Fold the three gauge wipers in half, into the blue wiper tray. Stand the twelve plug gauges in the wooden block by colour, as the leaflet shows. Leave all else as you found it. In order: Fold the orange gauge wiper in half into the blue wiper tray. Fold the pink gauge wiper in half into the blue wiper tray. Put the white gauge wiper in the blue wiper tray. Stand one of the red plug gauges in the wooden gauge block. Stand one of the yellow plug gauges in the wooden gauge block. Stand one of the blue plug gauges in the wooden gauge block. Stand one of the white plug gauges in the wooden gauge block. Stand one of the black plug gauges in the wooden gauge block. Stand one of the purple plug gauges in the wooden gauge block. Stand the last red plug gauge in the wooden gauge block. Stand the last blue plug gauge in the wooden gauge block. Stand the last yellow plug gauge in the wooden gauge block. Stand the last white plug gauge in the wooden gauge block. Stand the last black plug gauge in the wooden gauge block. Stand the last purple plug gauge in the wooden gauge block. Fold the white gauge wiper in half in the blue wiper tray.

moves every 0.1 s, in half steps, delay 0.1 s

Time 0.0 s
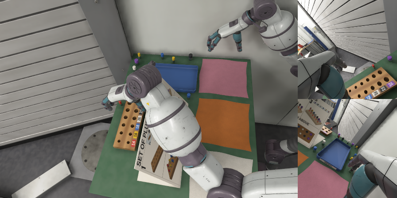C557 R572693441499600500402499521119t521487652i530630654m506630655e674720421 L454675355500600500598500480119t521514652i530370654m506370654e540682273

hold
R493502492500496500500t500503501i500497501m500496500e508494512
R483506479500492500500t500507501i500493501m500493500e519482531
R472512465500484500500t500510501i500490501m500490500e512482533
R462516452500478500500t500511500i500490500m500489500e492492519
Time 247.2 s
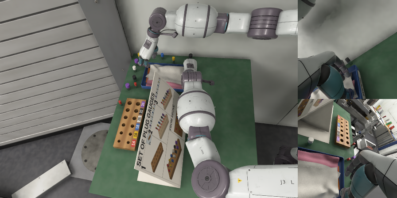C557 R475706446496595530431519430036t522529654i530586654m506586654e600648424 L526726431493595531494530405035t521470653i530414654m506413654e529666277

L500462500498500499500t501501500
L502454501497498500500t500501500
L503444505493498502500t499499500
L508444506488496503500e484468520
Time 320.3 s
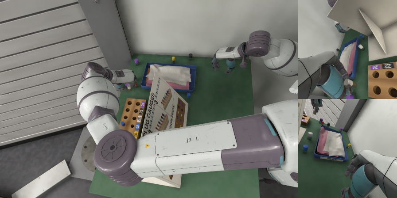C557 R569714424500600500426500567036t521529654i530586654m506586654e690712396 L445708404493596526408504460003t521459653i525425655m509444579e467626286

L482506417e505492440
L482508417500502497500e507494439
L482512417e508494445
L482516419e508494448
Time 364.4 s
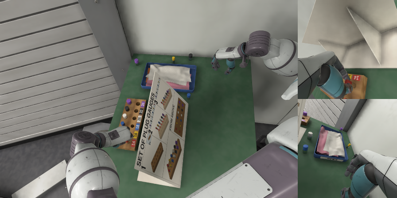C557 R569714424500600500426500567036t521529654i530586654m506586654e690712396 L443719336497597524414509450000t523456653i524428655m509444579e480618236

L499502502t502478492
L500504500
hold
L500504500
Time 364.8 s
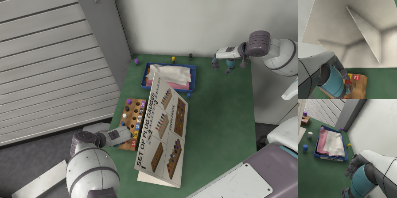C557 R569714424500600500426500567036t521529654i530586654m506586654e690712396 L443719336496597524414509450000t522456653i524428655m509444579e480618236

L500506500
L500508500
L500498500
hold
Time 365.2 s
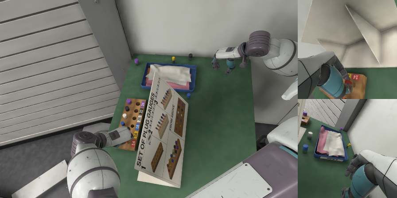C557 R569714424500600500426500567036t521529654i530586654m506586654e690712396 L443720336496597524414509450000t522456653i524428655m509444579e480619236

hold
hold
hold
hold
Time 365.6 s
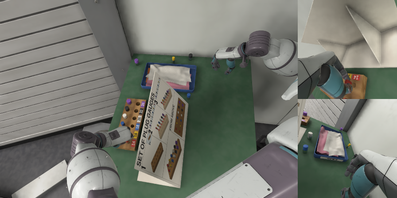C557 R569714424500600500426500567036t521529654i530586654m506586654e690712396 L443720336496597524414509450000t522456653i524428655m509444579e480619236

hold
hold
L501502498
L500504500
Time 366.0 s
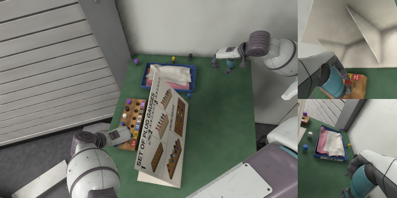C557 R569714424500600500426500567036t521529654i530586654m506586654e690712396 L443720337496597524414509450000t522456653i524428655m509444579e480619236

L498506499
L498506499
L501508498
L500510500
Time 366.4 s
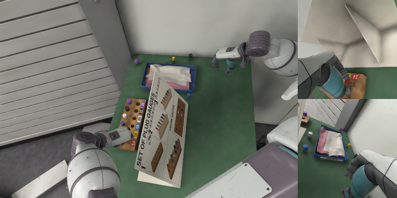C557 R569714424500600500426500567036t521529654i530586654m506586654e690712396 L443721336496597524414509450000t522456653i524428655m509444579e480619236

L500510500
L500508500
L498506499
L498504499
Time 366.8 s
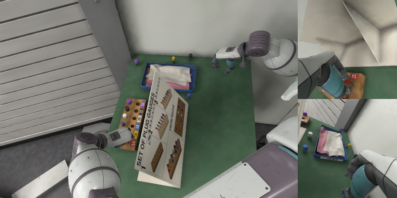C557 R569714424500600500426500567036t521529654i530586654m506586654e690712396 L443723337496597524414509450000t522456653i524428655m509444579e480620237

L500504497
hold
L500504500
L498504499
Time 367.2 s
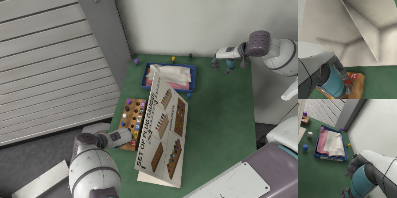C557 R569714424500600500426500567036t521529654i530586654m506586654e690712396 L443723336496597524414509450000t522456653i524428655m509444579e480620237

L498504499
L500500500
hold
hold
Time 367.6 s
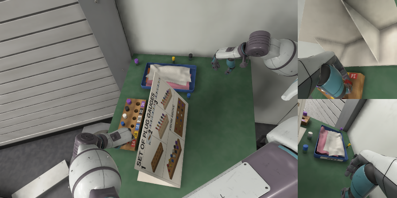C557 R569714424500600500426500567036t521529654i530586654m506586654e690712396 L443724337496597524414509450000t522455653i524428655m509444579e480620237

hold
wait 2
L498500499t502484495i503519493
Lt501494498i501506498
Lt500501500i500499500
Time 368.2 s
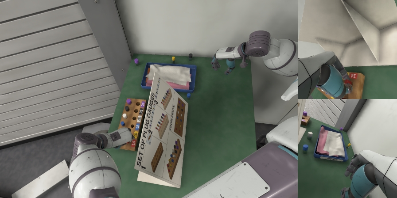C557 R569714424500600500426500567036t521529654i530586654m506586654e690712396 L443724337496597524414509450000t522456653i524428655m509444579e480620237

hold
Lt500501500
Lt500501500i500500499
Lt500503500i500498500
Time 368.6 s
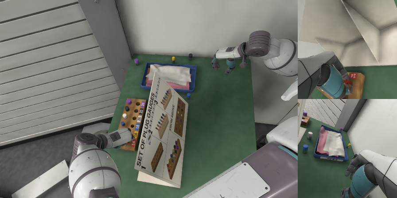C557 R569714424500600500426500567036t521529654i530586654m506586654e690712396 L443724336496597524414509450002t521457653i524426655m509444579e480620237

Lt500507500i499493499m500501503
Lt500509500m500502505
Lt500508501i499496500m500501509
Lt501506501i500500501m500499506
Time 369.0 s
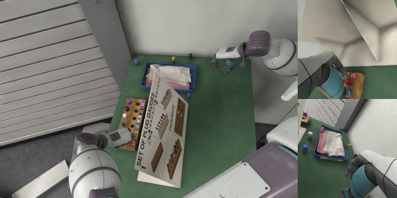C557 R569714424500600500426500567036t521529654i530586654m506586654e690712396 L443724336496597524414509450010t521464653i523420654m509446583e480620237

Lm500500504
L500500500i500501500m500500503
L500494500m500500503
L500486500m500500503
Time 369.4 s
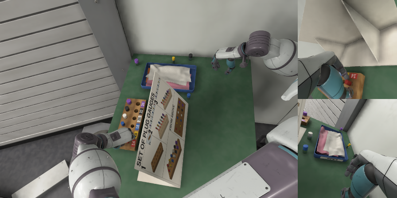C557 R569714424500600500426500567036t521529654i530586654m506586654e690712396 L443723336496597524414509450013t521467653i523420655m509446589e480620237

L500474500t500498500m500500503
L500466500t500496500
L500468500
L500476500m500500501
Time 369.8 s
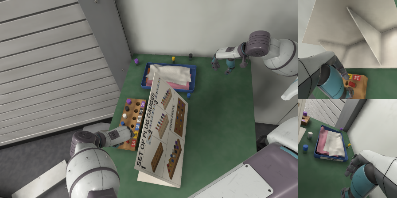C557 R569714424500600500426500567036t521529654i530586654m506586654e690712396 L443717336496597524414509450011t522465653i523420655m509446592e480618235

L500486500
hold
L500500500
hold
L500500503t499501500i500499500
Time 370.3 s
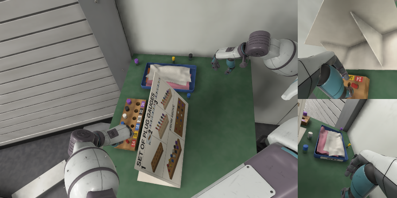C557 R569714424500600500426500567036t521529654i530586654m506586654e690712396 L443715336496597524414509450010t522464654i523420655m509446593e481617234

L505498517t500502500i500498500
L508494535498500503500
L513490554496500505500t500502500
L515488571497500508500
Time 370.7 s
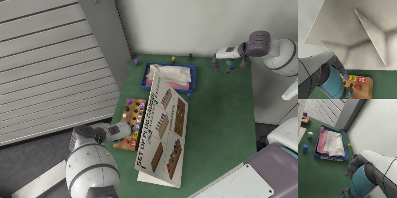C557 R569714424500600500426500567036t521529654i530586654m506586654e690712396 L444714341495597523414507450013t522466654i523418655m509446593e480618236

L518490581497500508500
L520490587495498506500e480512548
L519490589496496505500e478512554
L520490590498496503500e479514558
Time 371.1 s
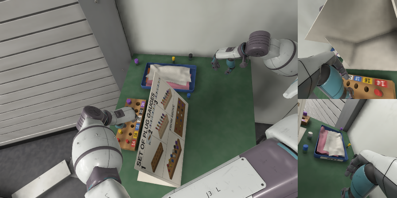C557 R569714424500600500426500567036t521529654i530586654m506586654e690712396 L448712360490598520414501449014t522467654i523418655m509446593e475621247

L519494589497496500500e480518561
L515494591497494500500e482518565
L511500586494486498500e484518562
L504494585494476495500e486512563
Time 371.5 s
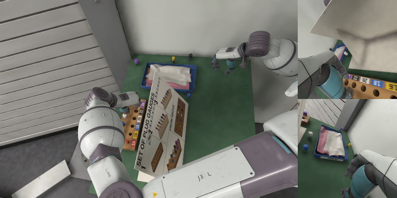C557 R569714424500600500426500567036t521529654i530586654m506586654e690712396 L451711379490598516417500444014t522467654i523418655m509446593e471625260

L500498574491472493500
L499498566491472493500
L495500557491472493500
L495500555493470492500
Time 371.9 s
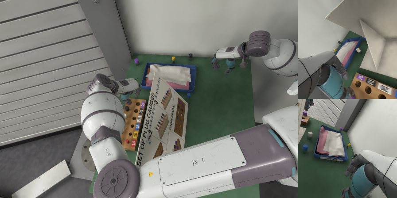C557 R569714424500600500426500567036t521529654i530586654m506586654e690711396 L451710391493599508428500430014t522467654i523418655m509446593e470626269

L493498553493470492500
L494498552493470492500
L496498550493472492500
L494500549496470492500e494496536
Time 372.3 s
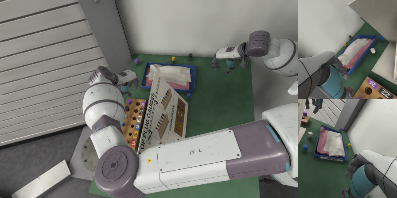C557 R569714424500600500426500567036t521529654i530586654m506586654e690711396 L450710403499600501447500415014t522467654i523418655m509446593e468628280

L496498550496470492500
L496500550496470492500
L497500552496470492500
L498500554498470493500
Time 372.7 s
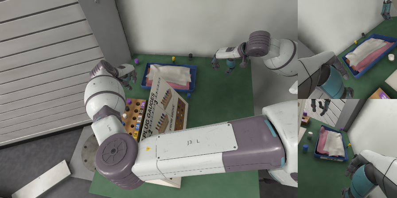C557 R569714424500600500426500567036t521529654i530586654m506586654e690712396 L449710412505600498464500407014t522467654i523418655m509446593e467627286

L501498562499470494500
L510498567501470496500
L527498572501470498500e498488542
L541498574500470503500
